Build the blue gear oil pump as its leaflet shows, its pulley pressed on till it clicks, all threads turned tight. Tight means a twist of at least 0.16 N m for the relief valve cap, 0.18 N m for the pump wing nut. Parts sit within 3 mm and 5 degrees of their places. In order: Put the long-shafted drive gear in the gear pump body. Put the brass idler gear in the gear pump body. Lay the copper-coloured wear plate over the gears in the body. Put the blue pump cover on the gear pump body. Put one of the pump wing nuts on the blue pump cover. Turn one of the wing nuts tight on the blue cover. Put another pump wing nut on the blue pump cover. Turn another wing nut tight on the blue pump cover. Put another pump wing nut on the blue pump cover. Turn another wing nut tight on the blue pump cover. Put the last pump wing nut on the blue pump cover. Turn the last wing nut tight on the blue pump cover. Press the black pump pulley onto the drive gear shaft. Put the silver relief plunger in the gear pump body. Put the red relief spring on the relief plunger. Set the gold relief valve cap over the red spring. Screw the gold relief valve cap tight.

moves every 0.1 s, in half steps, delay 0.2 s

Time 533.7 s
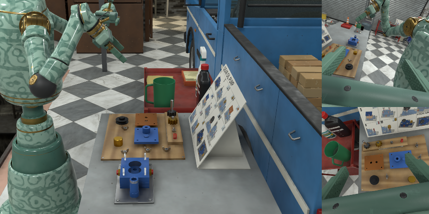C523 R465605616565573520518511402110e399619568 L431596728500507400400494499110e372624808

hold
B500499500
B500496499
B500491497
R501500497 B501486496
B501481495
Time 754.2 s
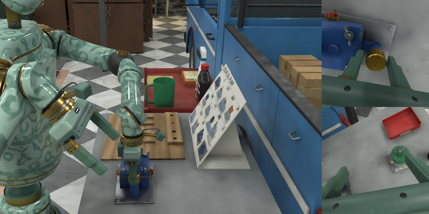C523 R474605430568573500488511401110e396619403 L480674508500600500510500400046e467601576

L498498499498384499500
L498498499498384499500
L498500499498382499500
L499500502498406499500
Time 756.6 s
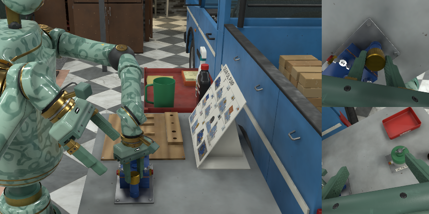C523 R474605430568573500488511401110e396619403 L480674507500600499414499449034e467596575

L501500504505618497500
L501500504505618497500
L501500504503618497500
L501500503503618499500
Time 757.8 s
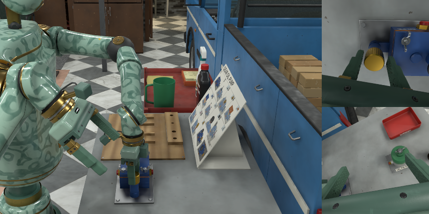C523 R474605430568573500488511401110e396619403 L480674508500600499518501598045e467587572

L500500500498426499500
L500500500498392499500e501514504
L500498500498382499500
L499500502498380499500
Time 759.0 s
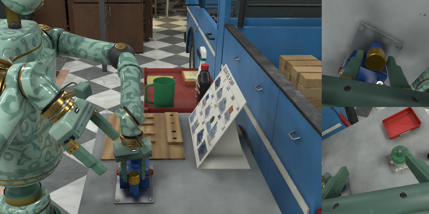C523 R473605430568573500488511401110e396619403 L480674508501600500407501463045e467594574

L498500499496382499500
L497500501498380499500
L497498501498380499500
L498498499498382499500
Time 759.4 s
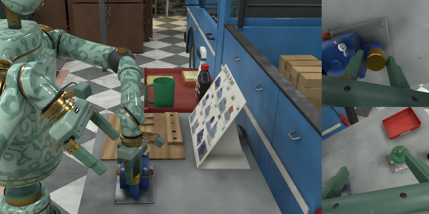C523 R474605430568573500488511401110e396619403 L480674508500600500470500405045e467598575

L498500499498380499500
L498500499498380499500e494532504
L500500500498380499500
L500500500498380499500
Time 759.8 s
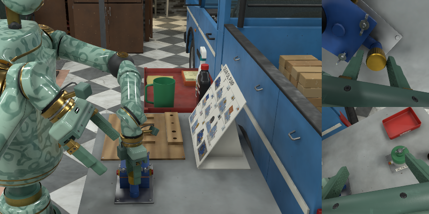C523 R474605430568573500488511401110e396619403 L479674508499600501555501417045e466602576

L498500499499380497500
L498500499499408497500
L500498500498454499500
L499498502500488500460
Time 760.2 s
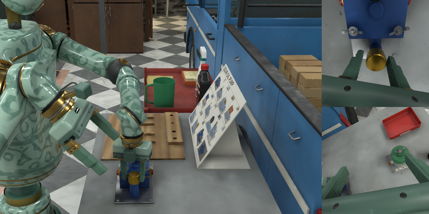C523 R474605430568573500488511401110e396619403 L479674508499600500599501489045e465609577

L499500502500500500460
L498500499500502500462
hold
hold
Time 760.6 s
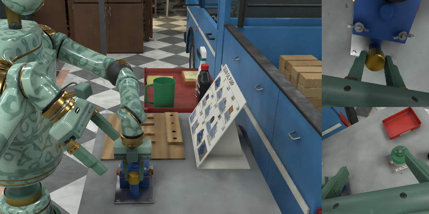C523 R474605430568573500488511401110e396619403 L480674508500600500600500500034e465610577

hold
L496500499502550501500
L498500499502598501500
L498500499502618501500
L497500501504618501500
L497500501504618501500
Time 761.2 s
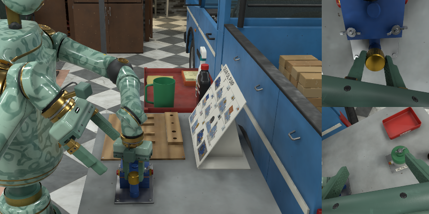C523 R474605430568573500488511401110e396619403 L480674508500600500594500466034e465608577

L497500501504618501500
L497500501504618501500
L497500501504618499500
L497500501504618499500
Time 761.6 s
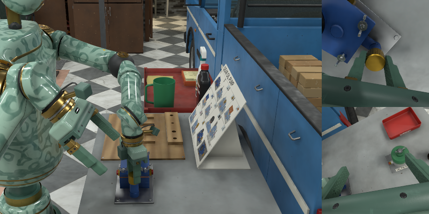C523 R474605430568573500488511401110e396619403 L480674507500600499534500406034e467602576

L497500503506618500500e499484489
L497500503506618500500
L497500503504618499500
L497500503504618499500
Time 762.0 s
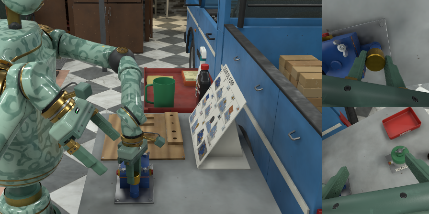C523 R474605430568573500488511401110e396619403 L480674507500600499450499413034e467598575

L499500504505616497500
L499500504505616497500
L499500504505618497500
L499500504505618497500
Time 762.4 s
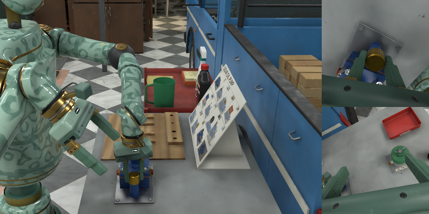C523 R474605430568573500488511401110e396619403 L480674507499600499402499483034e467594574

L499500504503618497500
L501500504503618499500
L501500504503614499500
L501500504503600499500
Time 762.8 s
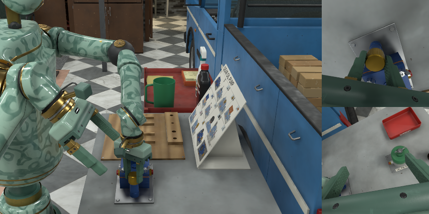C523 R474605430568573500488511401110e396619403 L479674507500600499423500564034e467590572

L501500504504586499500
L501500504504578499500
L501500504503572499500
L499500504503546499500
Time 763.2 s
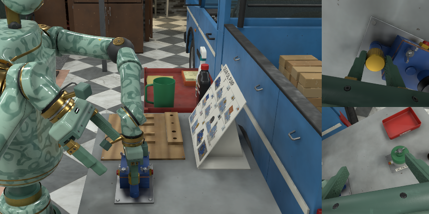C523 R474605430568573500488511401110e396619403 L479674507499600498487501599034e467588572

hold
hold
hold
L499498502500502500512
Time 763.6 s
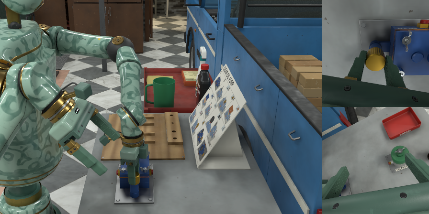C523 R474605430568573500488511401110e396619403 L480674507500600499520501598035e467587571

L497496501
L497480501
L500458500500498500500e503478509
L501426498496488494500e505458523
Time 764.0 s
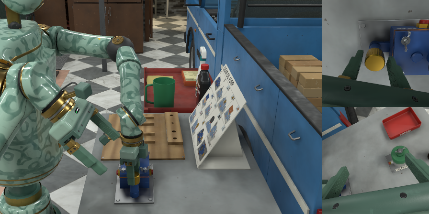C523 R474605430568573500488511401110e396619403 L479674507500600499521501598046e467587571

L502400501489476488509e505436535
L502382513482462484500
L500382532478452484506
L497412573479448487500
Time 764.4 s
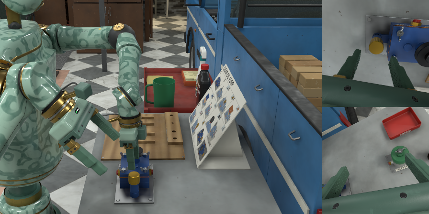C523 R474605430568573500488511401110e396619403 L480656507507600494509505599055e468578576

L493450613485446493506
L490480635490444499500
L488494641493444502500
L486500641494446504500
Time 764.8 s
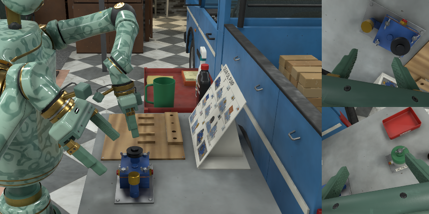C523 R474605430568573500488511401110e396619403 L479640525519597486472519594067e467564597

L485500636494446504500
L488502620496446507500
L491504600496446507503
L493514567494456504500
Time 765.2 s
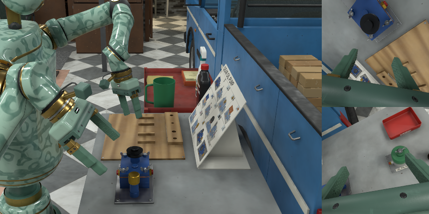C523 R474605430568573500488511401110e396619403 L476639554522597489438522575067e461563625

L497522537496468501500
L499518516498482499500
hold
hold
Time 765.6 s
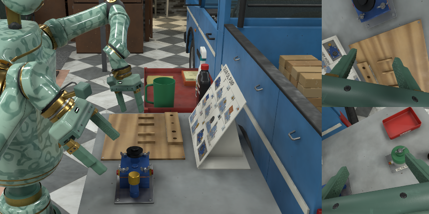C523 R473605430568573500488511401110e396619403 L476642566523597492419523553070e454566638

hold
hold
hold
hold
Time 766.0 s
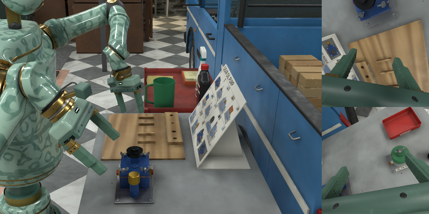C523 R474605430568573500488511401110e396619403 L475643566523597492418523552070e454566638

hold
hold
hold
hold
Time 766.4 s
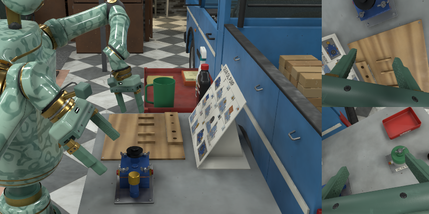C523 R474605430568573500488511401110e396619403 L476643566523597492418523553070e454566638

done
